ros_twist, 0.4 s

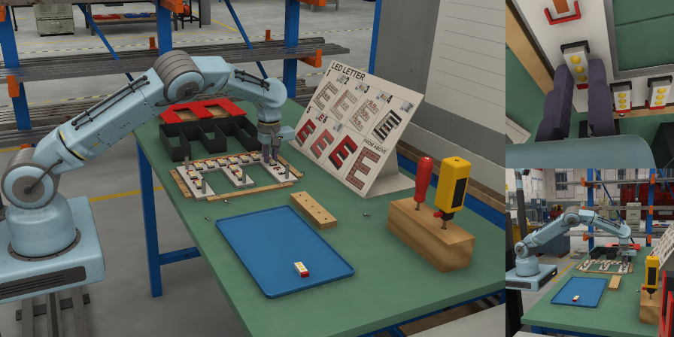R 694 81 24, 1 -1 -100, -100 0 -1, 14. Base. Camera 124 -1144 622, 35 83 -42, 92 -39 1

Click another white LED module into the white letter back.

twist: {linear: {x: 0.000, y: 0.000, z: 0.012}, angular: {x: 0.01, y: 0.01, z: 0.00}}
gripper: {position: 0.025}
cmd_vel: {linear: {x: 0.000, y: 0.000}, angular: {z: 0.000}}
